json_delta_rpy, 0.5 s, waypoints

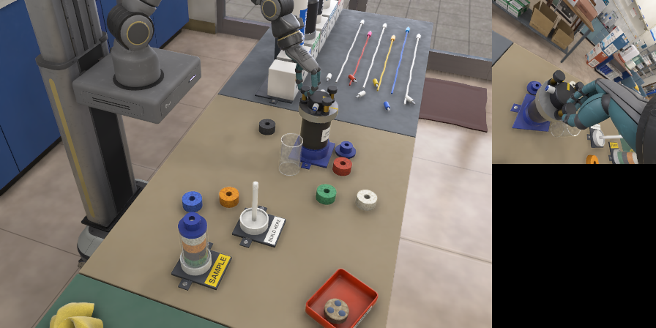R 563 7 200, -1 2 -100, 90 -44 -2, 17, tips 12 25 104, 19 55 106, 3 53 105. Base. Camera 783 -994 830, -27 70 -66, 93 37 1

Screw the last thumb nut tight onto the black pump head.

{"arm": {"position": {"x": 1.4, "y": 0.4, "z": 1.3}, "rotation": {"roll": -1.0, "pitch": -0.9, "yaw": -68.6}, "grip": 0.04, "thumb": {"thumb_x": 2.4, "thumb_y": 15.0, "thumb_z": -4.5}, "index": {"index_x": -1.3, "index_y": -10.5, "index_z": -3.2}, "middle": {"middle_x": 0.4, "middle_y": -4.1, "middle_z": -1.6}}, "base": {"forward": 0.0, "left": 0.7, "turn_left": 0.0}}
